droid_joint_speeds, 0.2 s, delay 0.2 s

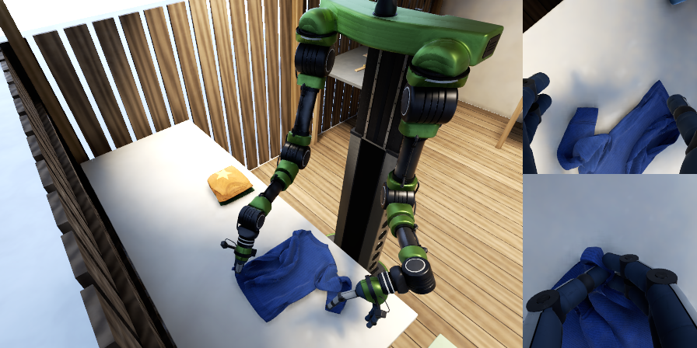R joints -22 17 73 3 -52 151, 615 -44 61, 12 -23 -97, -72 -69 8, 0, tips 0 -10 144, 12 1 147, -12 3 146. L joints 43 -6 109 65 -85 94, 481 373 172, 46 -16 -87, 61 -66 44, 118, tips 0 68 145, 12 -67 147, -12 -68 147. Torso joints 747. Base. Camera 919 590 1134, -43 -62 -66, -79 61 -5

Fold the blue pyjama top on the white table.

[-0.20, 0.10, -0.21, -0.31, 0.01, -0.13, 1.00, 0.000, 0.000, 0.000, 0.000, 0.000, 0.000, 0.000, 0.000, 0.000, 0.00, 0.00, 0.00, 0.00, 0.00, 0.00, 0.06, 0.000, 0.000, 0.000, 0.000, 0.000, 0.000, 0.000, 0.000, 0.000, 0.000, 0.000, 0.000, 0.00]
